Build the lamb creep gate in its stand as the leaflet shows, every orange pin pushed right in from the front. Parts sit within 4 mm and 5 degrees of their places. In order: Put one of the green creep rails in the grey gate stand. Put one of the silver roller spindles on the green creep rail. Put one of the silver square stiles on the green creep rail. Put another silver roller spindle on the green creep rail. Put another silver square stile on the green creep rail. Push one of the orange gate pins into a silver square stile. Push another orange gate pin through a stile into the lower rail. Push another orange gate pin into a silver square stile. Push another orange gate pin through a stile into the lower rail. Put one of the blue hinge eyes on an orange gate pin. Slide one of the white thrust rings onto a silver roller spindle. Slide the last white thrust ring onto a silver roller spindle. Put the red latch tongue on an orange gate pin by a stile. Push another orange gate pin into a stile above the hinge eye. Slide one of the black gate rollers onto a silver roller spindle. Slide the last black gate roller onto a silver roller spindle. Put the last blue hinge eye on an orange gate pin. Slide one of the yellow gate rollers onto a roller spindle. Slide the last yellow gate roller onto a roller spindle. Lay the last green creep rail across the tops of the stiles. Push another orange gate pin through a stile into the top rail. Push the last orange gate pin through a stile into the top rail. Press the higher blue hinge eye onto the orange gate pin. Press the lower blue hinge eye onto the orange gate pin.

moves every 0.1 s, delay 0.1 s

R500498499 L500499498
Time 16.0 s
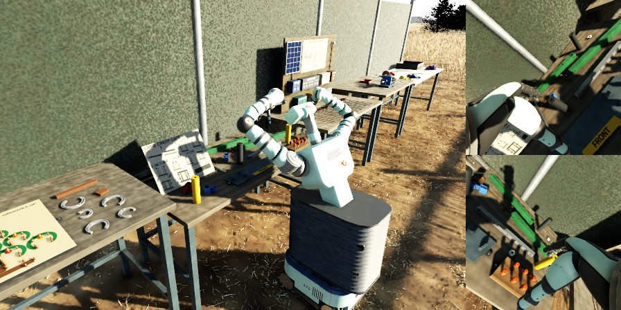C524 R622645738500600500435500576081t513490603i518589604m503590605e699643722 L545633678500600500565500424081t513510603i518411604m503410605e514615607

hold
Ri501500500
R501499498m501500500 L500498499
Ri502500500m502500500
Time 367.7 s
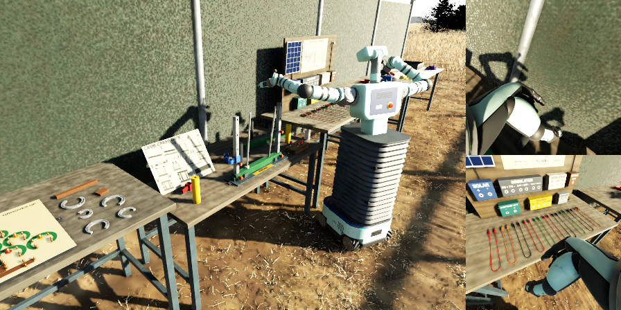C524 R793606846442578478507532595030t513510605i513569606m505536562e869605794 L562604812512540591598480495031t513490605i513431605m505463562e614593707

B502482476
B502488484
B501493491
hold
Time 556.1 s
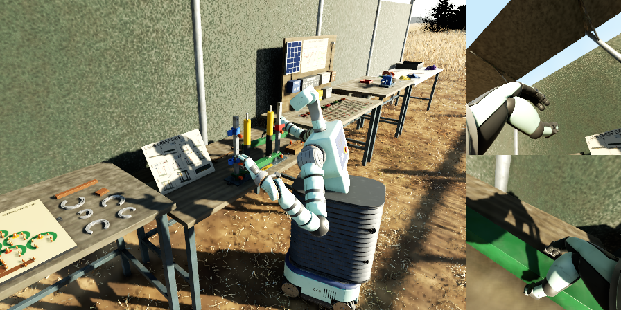C524 R566713805472594479440500580054t513507605i520572606m505573605e629680733 L502630526438521576540591507033t513483604i520438605m506438605e586696502

R501498499
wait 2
Rt502512500i498488500m498487500
Rt503522500i499488501m498488502
Ri499488501m499488502
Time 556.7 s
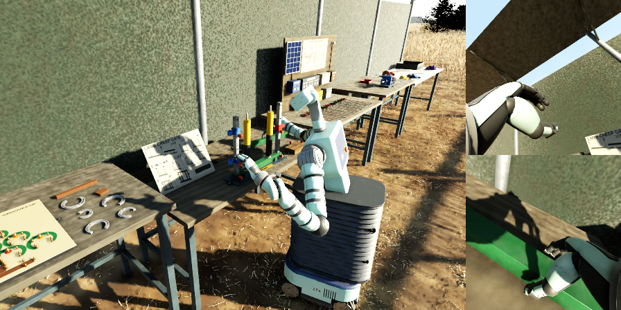C524 R566713805472594479440500580042t513512605i519566606m504567605e629680733 L502630526438521576540591507033t513483604i520438605m506438605e586696502

Rt502518499i500489500m500488500
Rt503528494i500487499m500486499
Rt503531493i499485498m500485498
hold
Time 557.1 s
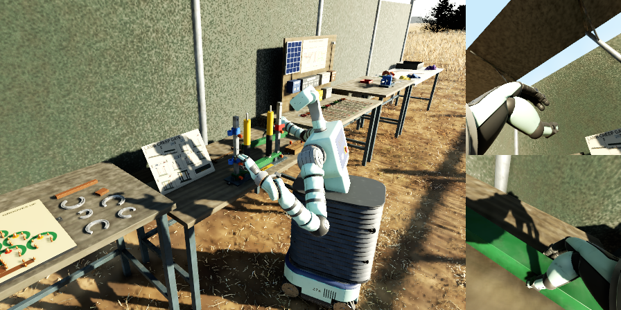C524 R566713805472594480440500580034t514516607i519563608m503563609e629680733 L502630526438521576540591507033t513483604i520438605m506438605e586696502

Rt502532493
Rt501532492
R500500499500500499500
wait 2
R500499500
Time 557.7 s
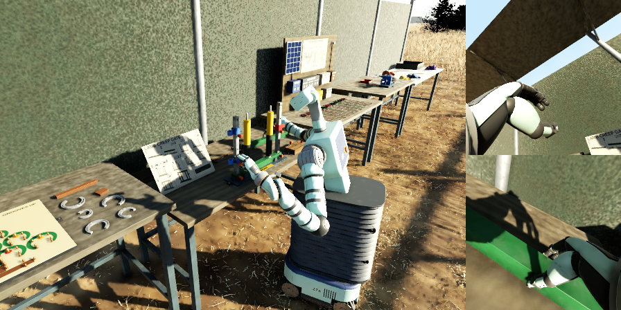C524 R566712805473594480440500580034t513517607i518563608m503563609e629680733 L502630526438521576540591507033t513483604i520438605m506438605e586696502

R500496500
R500490499
R500482499
R501474499
R502469499
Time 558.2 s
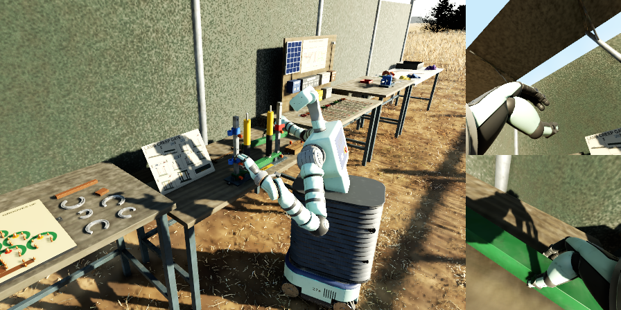C524 R566710805474594479440501580034t512517607i518564608m502564610e630678734 L502630527438522576540591506033t513483604i520438605m506438605e586696501

R502465499
R501468498
R501480498
hold
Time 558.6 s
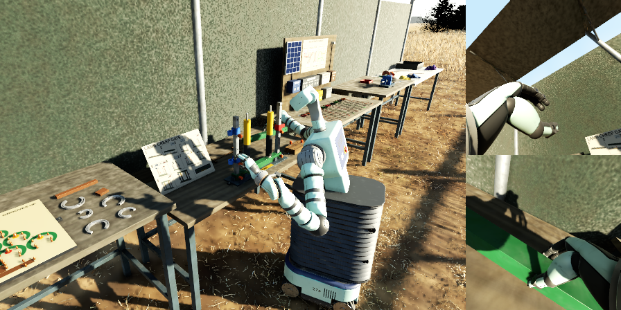C524 R566698805473594480440500580034t512517607i518564608m502564610e630675736 L503630527438522576540591507033t513483604i520438605m506438605e586696501

hold
hold
hold
hold
R501486492500499501500
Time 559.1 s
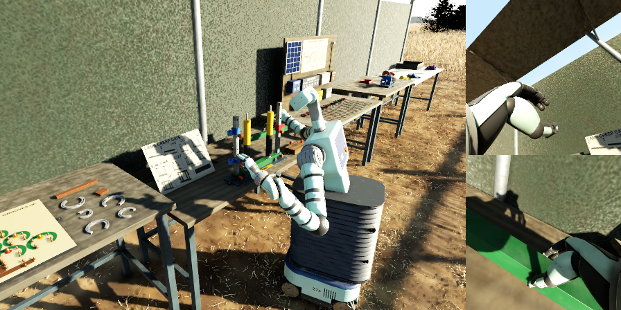C524 R566698805473594480440500580034t512517607i518564608m502564610e630675736 L502630527438522576540591507033t513483604i520438605m506438605e586696501

R501477484501498501500
R501467476501497500500
R501460470501496500500
R500456468502495500500
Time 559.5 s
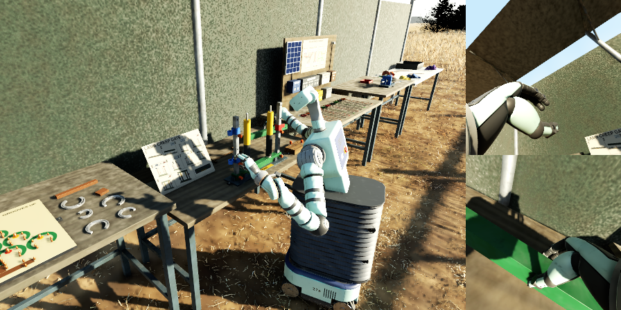C524 R566689798474594480437499578034t512518607i518564608m502564610e636676736 L502630527438522576540591507033t513483604i520438605m506438605e587696501

R499456468501495500500
R498457468501496501500
R498457468501496501500e502490504
R497457469501495501500e499487505
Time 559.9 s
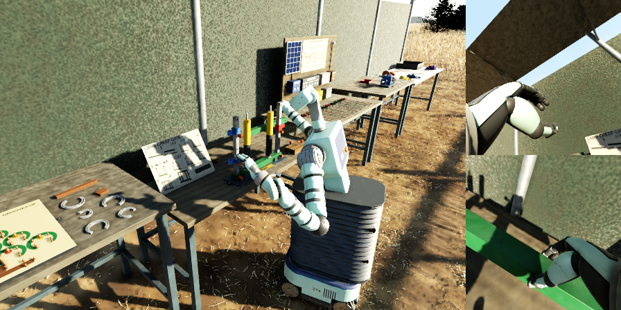C524 R564673784475595481433497574034t512518607i518564608m502565610e639672737 L502630527438522576540591507033t513483604i520438605m506438605e586696501

R496457469501495500500
R496456468501496500500
R495457468501496501500
R494458469501496501500
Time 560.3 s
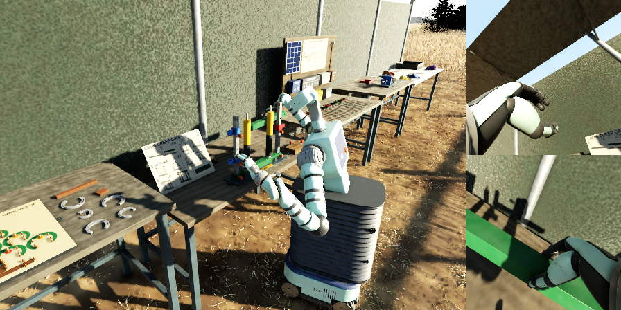C524 R562656771476595481428495569034t512518607i518564608m502565610e640663740 L502630527438522576540591507033t513483604i520438605m506438605e586696501

R494458469502496501500e493476504
R493458468502496501500
R492458468501496501500
R491459468501497501500
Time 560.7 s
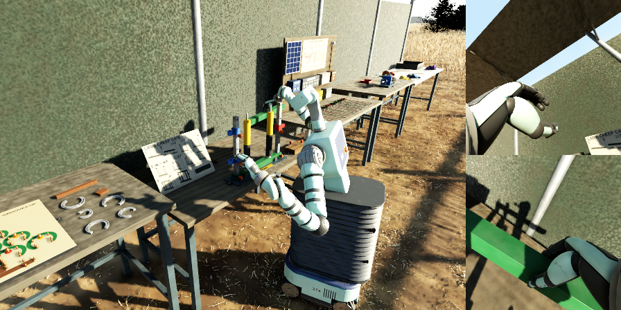C524 R558640757476596482424493564034t512517607i518564608m502564610e637650742 L502630527438522576540591507033t513483604i520438605m506438605e586696502

R491460468502497501500
R491460467502497501500e482475499
R491461466502498502500
R490462465502498502500
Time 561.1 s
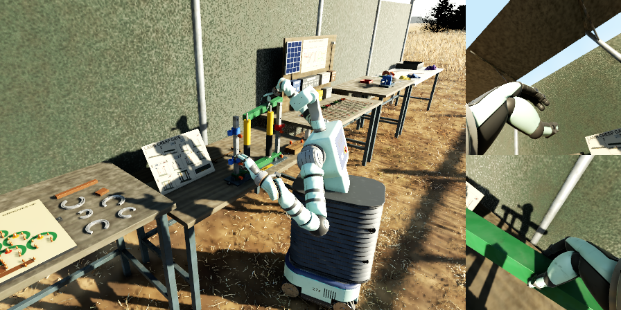C524 R552625743476596484421491561034t512517607i518564608m502564610e631638742 L502630527438522576540591507033t513483604i520438605m506438605e586696501

R490462465502498501500
R490464464502499501500
R490466462503500502500e472477490
R491467461503500502500
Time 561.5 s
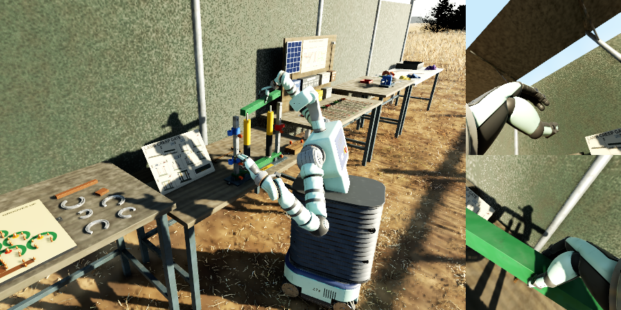C524 R547611728476596487420488559034t512517607i518564608m502564610e620625739 L502630527438522576540591507033t513483604i520438605m506438605e586696501

R491469460502500502500
R492471458502501502500
R494473456503502502500
R496476455503503501500
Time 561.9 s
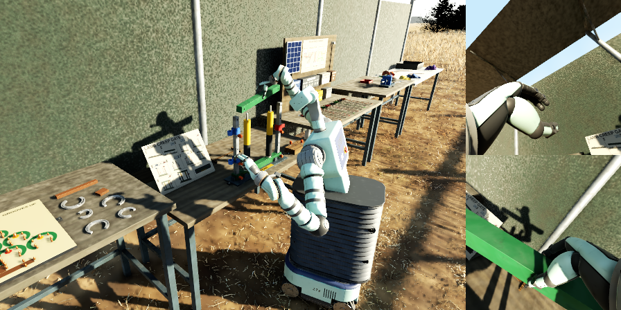C524 R541600711474596492422484560034t512517607i518564608m502564610e612612732 L502630526438522576540591507033t513483604i520438605m506438605e587696502

R497479454503504501500e481473478
R499482453503505502500e484472476
R500485454503505501500e493467475
R502487463502504501500e498471478
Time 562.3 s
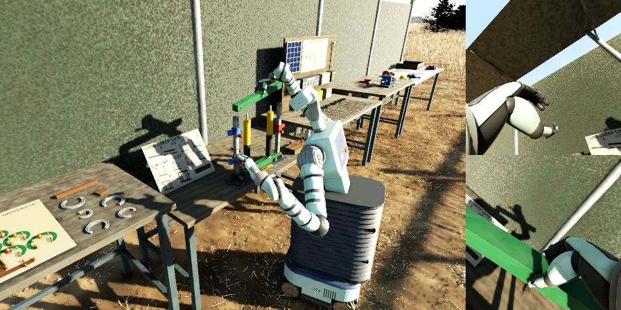C524 R539594690473596499426480564034t512517607i518564608m502564610e606598721 L502631526438522576540591507033t513483604i520438605m506438605e586696501

R504490474501503501500
R504494487501502501500
hold
hold
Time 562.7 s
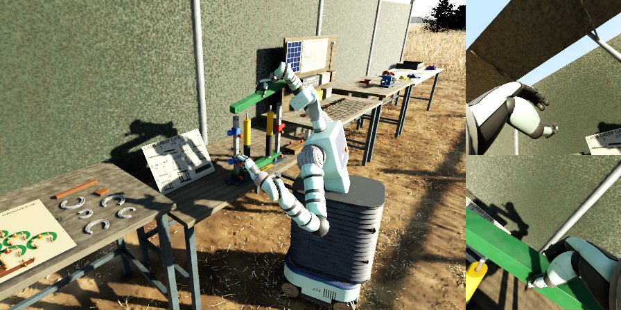C524 R539592681472596502429478567034t513517607i518564608m502564610e606592717 L502631526438521576540591507033t513483604i520438605m506438605e586696502

hold
hold
hold
R504495499
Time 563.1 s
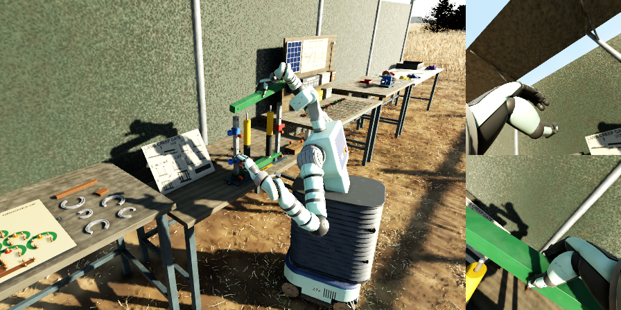C524 R539592681472596502429478567034t513517607i518564608m502564610e606592717 L502631526438522576540591507033t513483604i520438605m506438605e586696502

hold
hold
hold
R503501501
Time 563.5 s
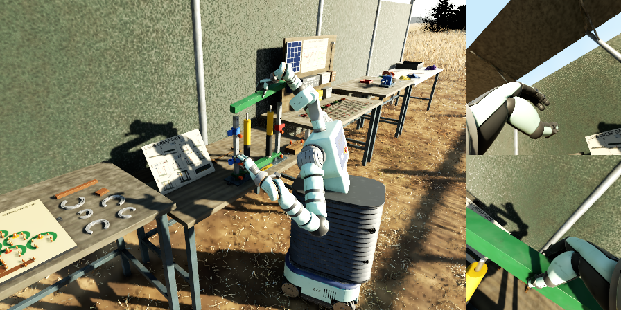C524 R539592681472596502429478567034t513517607i518564608m502564610e606592717 L502631526438522576540591507033t513483604i520438605m506438605e586696502

R503508502500499500500e504504506
R503510503e505505507
R503509503
R503506501
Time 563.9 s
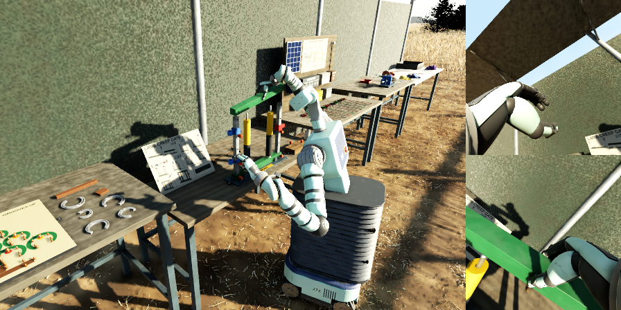C524 R539597682472596502428478566034t513517607i518564608m502564610e608594719 L502631526438522576540591507033t513483604i520438605m506438605e586696501

R503503500
R502501501
R502499502
R502497504
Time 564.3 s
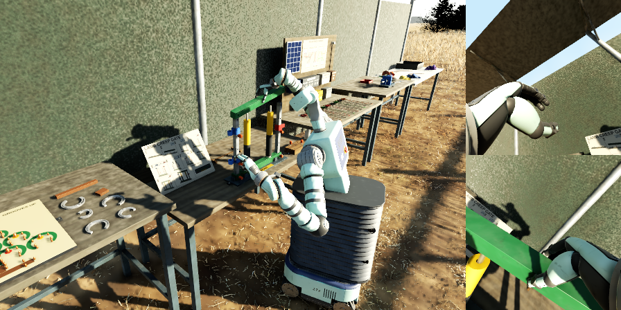C524 R539601682472596502428478566034t513517607i518564608m502564610e608596721 L502631526438522576540591507033t513483604i520438605m506438605e586696501

R502495505
R502495505500500499500
R502495505
R502496504
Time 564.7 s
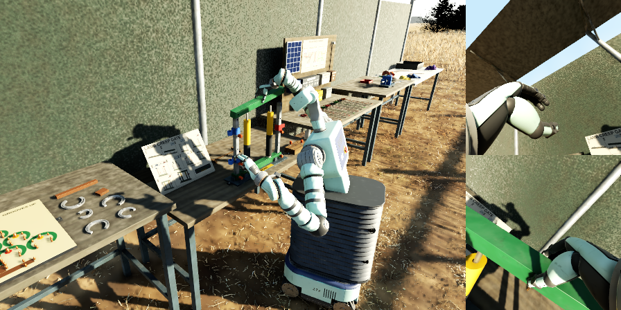C524 R539601684473596502428479566034t513517607i518564608m502564610e608597721 L502631526438522576540591507033t513483604i520438605m506438605e586696501

R502496504
R503498502499501499500
R504501500498502498500
R504502498498502498500
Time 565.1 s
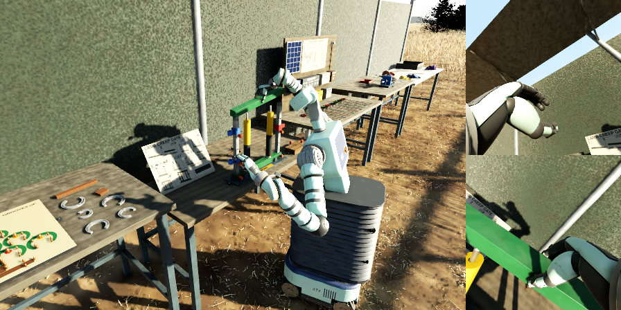C524 R539602686475597501428481567034t513517607i518564608m502564610e609597722 L502630526438522576540591507033t513483604i520438605m506438605e586696501

R504502498498501498500
R503501498498500498500
R502501499498500498500
R502501499498500498500
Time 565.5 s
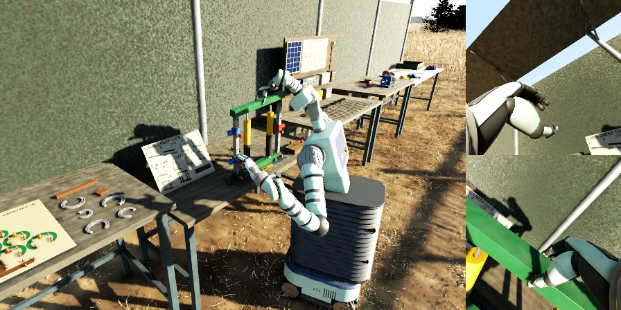C524 R539605685478597498429485569034t513517607i518564608m502564610e609597722 L502631526438522576540591507033t513483604i520438605m506438605e586696501

R502501500498500497500
R502501501498500497500
R502501501498501497500
hold
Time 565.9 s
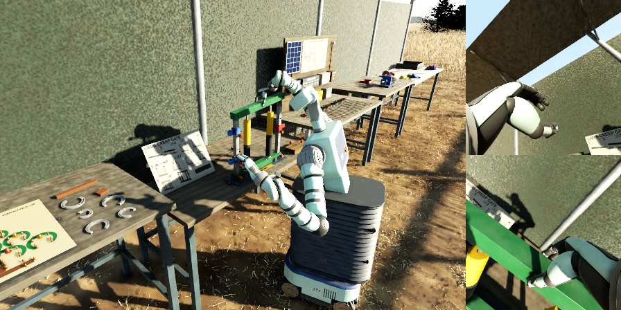C524 R539608685482598494428491569034t513517607i518564608m502564610e609598722 L502631526438522576540591507033t513483604i520438605m506438605e586696501

hold
hold
R503498500500500501500
R503500500499500502500
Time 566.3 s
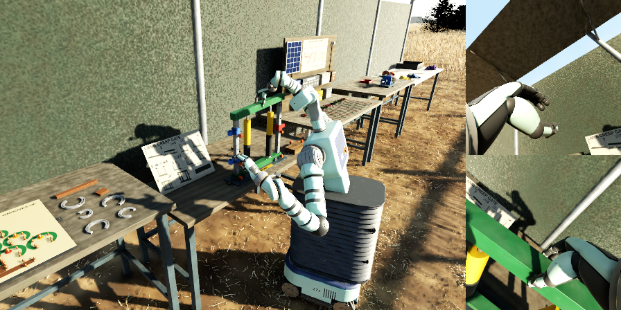C524 R539608685483598494429492570034t513517607i518564608m502564610e609598723 L502631526438522576540591507033t513483604i520438605m506438605e586696501

R502500500498500503500
R503500500498500503500
R503499501498499503500
R503497502498499502500
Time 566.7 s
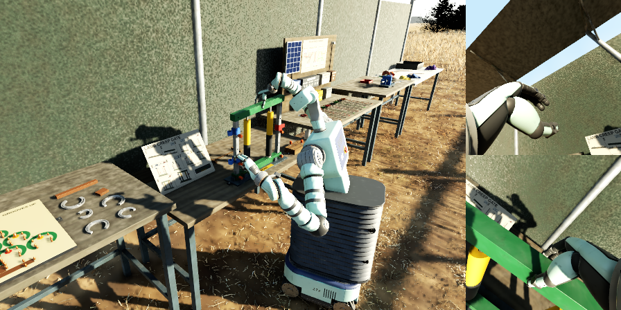C524 R539611685479597491429491570034t513517607i518564608m502564610e610601725 L502631526438522576540591507033t513483604i520438605m506438605e586696501

R503496502498499501500
R503496502498500501500
R503497501497500501500
R502497500496500501500
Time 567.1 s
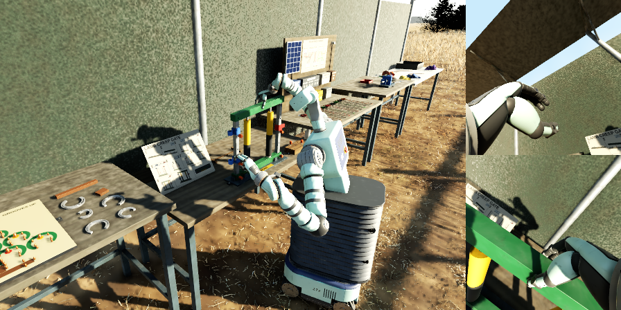C524 R539611685477597487429492570034t513517607i518564608m502564610e611602726 L502631526438522576540591507033t513483604i520438605m506438605e586696501

hold
hold
hold
hold
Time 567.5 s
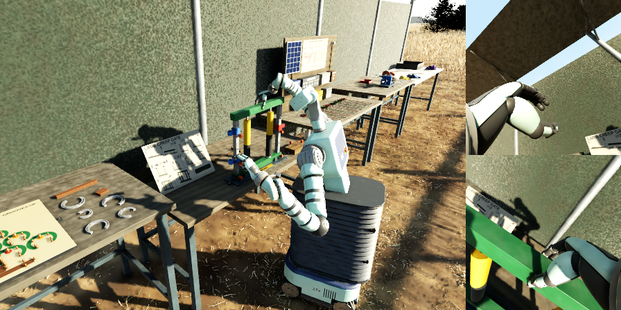C524 R539611685477596485429494570034t513517607i518564608m502564610e611603727 L502630526438522576540591507033t513483604i520438605m506438605e586696501

hold
R502496501
hold
hold
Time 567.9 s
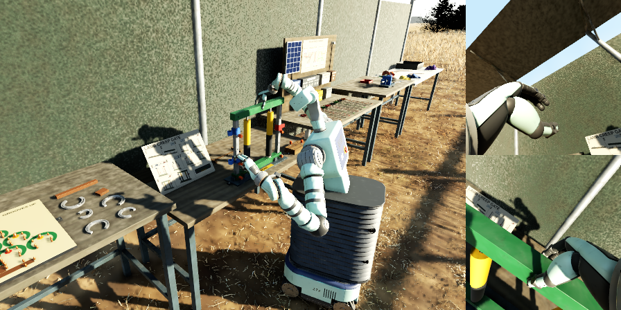C524 R539612685477596485429494570034t513517607i518564608m502564610e611603727 L502631526438522576540591507033t513483604i520438605m506438605e586696501

hold
R503498500499500501500
R503501500498500501500
R503503500
R502504500499500500500e497509504
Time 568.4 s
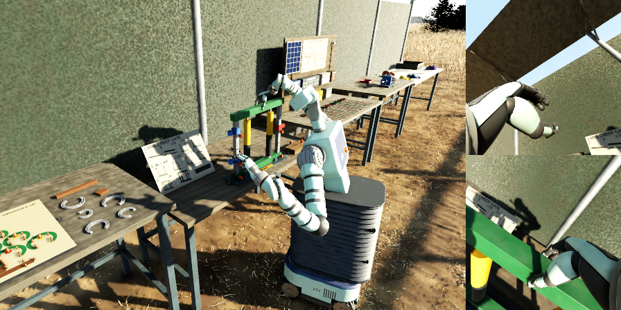C524 R539613685476596483429495570034t513517607i518564608m502564610e611604728 L502631526438522576540591507033t513483604i520438605m506438605e586696501

R502505500e497509504
R502504500
R503500500
hold
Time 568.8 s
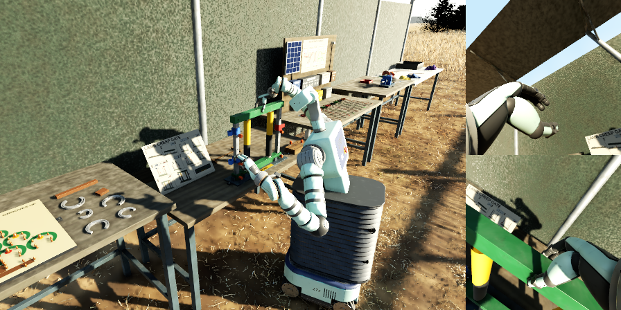C524 R539617685476596482429495570034t513517607i518564608m502564610e611607729 L502630526438522576540591507033t513483604i520438605m506438605e586696501

hold
hold
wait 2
Rt496486498i500512500m500513500
Rt495475495i500519498m500518499
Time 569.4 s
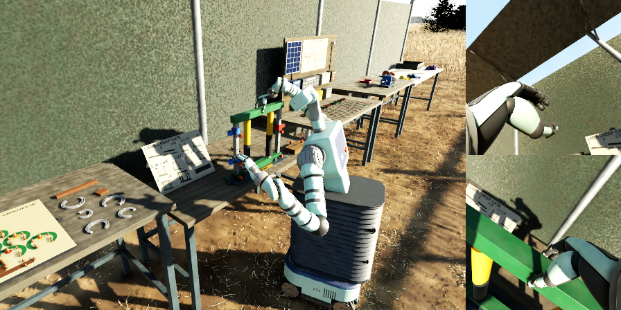C524 R539617685476596482429495570035t513517607i518564608m502564610e611607729 L502631526438522576540591507033t513483604i520438605m506438605e586696501

Rt495473494i500521497m500517499
R501502500t497485497i500508498m500508498
Rt499499499i500500499m501499497
Rt500506501i500498500
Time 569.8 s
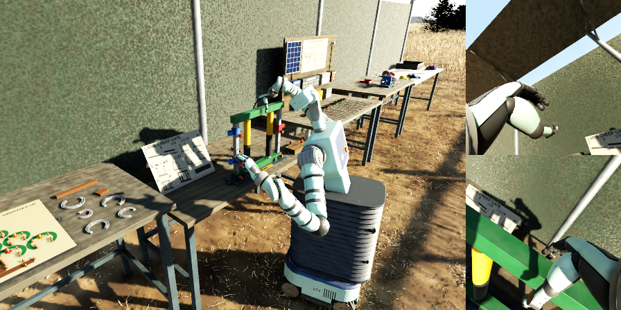C524 R539617685476596482429495570076t507493603i518583606m502581609e611607729 L502631526438521576540591507033t513483604i520438605m506438605e586696502

Rt500507501i500496500m501496498
Rt500505501i500496500
Rt500504501m500499499
Ri500498499
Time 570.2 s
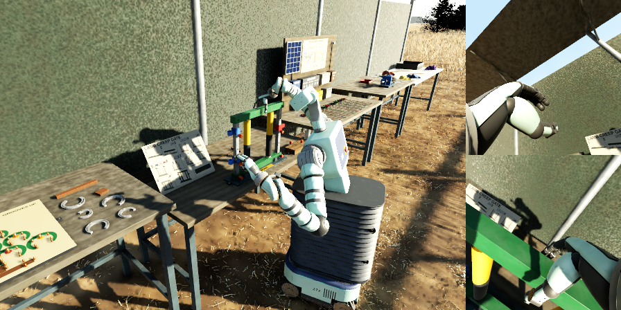C524 R539617685476596482429495570064t507501604i518578606m503577606e611607729 L502631526438521576540591507033t513483604i520438605m506438605e586696501

hold
Rt500501500
hold
hold
R503492502t505499500i502498500m502499499
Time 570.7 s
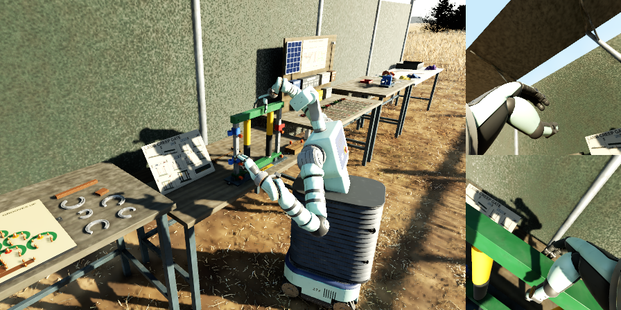C524 R539617685476596482429495570061t508503604i518576605m503577606e611607729 L502631526438521576540591507033t513483604i520438605m506438605e586696501

R505484503t505506501i502495501m502496500
R507477504t504501500i501498500m502499500
R508473505t502499500i500501500
R508476505
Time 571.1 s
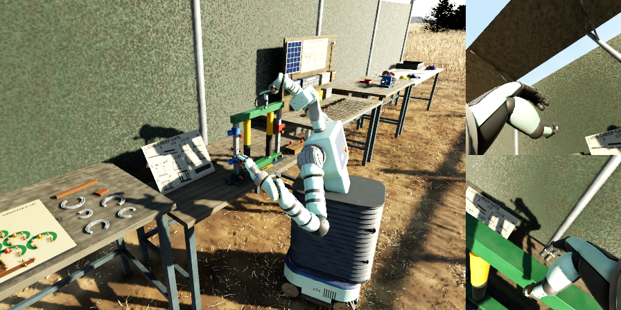C524 R541609687476596482429495570057t512505605i520574605m505575605e613603728 L502630526438521576540591507033t513483604i520438605m506438605e586696501

R506483504m500501500
R504490502
hold
hold
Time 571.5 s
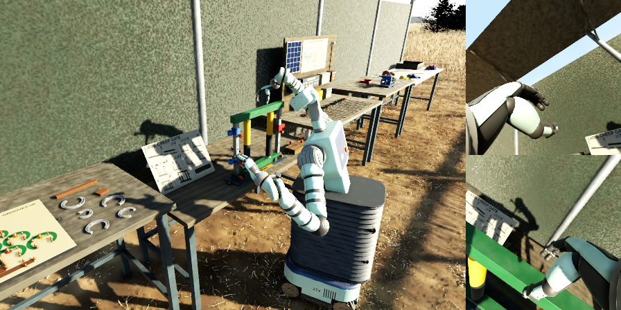C524 R543604688476596482429495570060t513503605i520575605m505575605e614601727 L502631526438521576540591507033t513483604i520438605m506438605e586696501

hold
B498498498
B494491493
B487480487
B480471480
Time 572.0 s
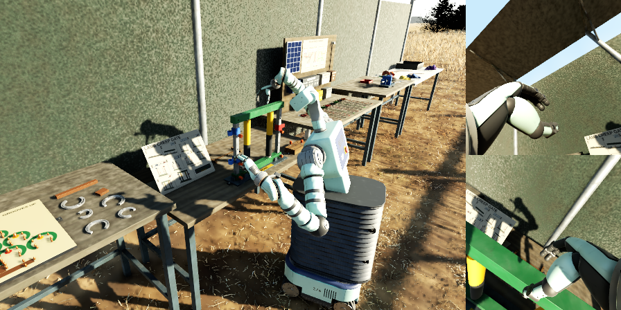C524 R546604690477596483430495571060t513503605i520575605m505575605e622601730 L503631529440521577541591506033t513483604i520438605m506438605e589696505

B475463473
B470456468
B466452466
B464449464
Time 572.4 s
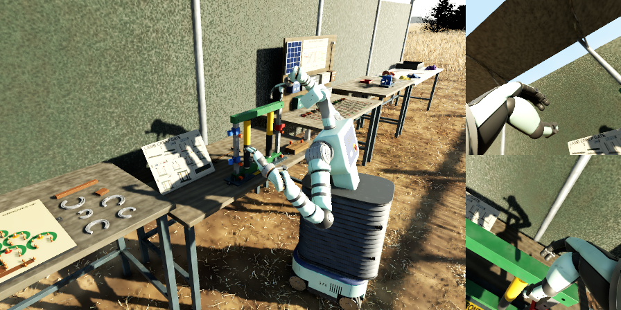C524 R574604708475596485436495577060t513503605i520575605m505575605e654601741 L518630552446522582541591503033t513483604i520438605m506438605e601696520

R501498498 B464449463
B465450464
B467453466
B471459470
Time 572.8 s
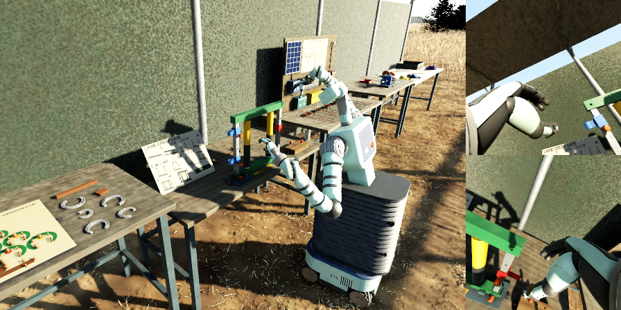C524 R612604727473595488445495583060t513503605i520575605m505575605e694601751 L538630578456521587541591498033t513483604i520438605m506438605e616696537

B477466475
B483474481
B489484488
B495494495
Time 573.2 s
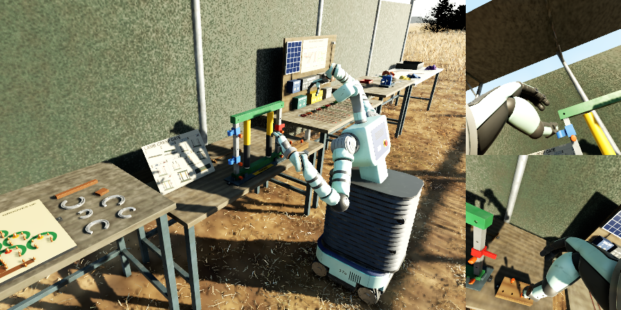C524 R636604737472595489451495587060t513503605i520575605m505575605e715601754 L552630593462522590540591495033t513483604i520438605m506438605e625696546

hold
hold
hold
hold
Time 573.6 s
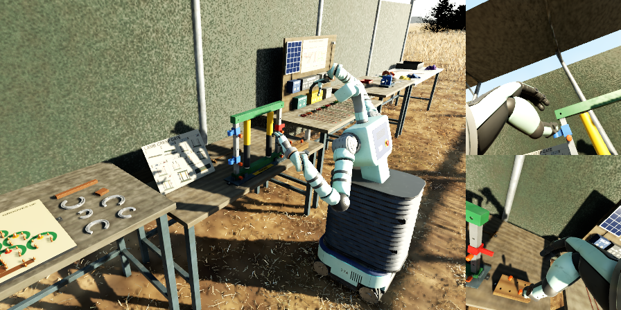C524 R636604736473596490452495587060t513503605i520575605m505575605e716601754 L551631593463522590541591495033t513483604i520438605m506438605e625696546

hold
hold
hold
R500509503501497499500t500502500i500497500m500497500
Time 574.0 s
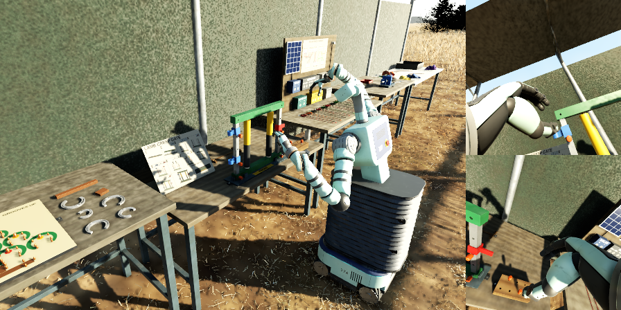C524 R637604736472596490452495587060t513503605i520575605m505575605e716601754 L552630593463521590540591495033t513483604i520438605m506438605e626696546

R499521506502493498500t500507500i500491500m500492500
R498533511502490497500t500511500i500488500m500488500
R498541514503487497500t500511500i500495500m500490500
R497545515504486497500t500504500i500495500m500495500
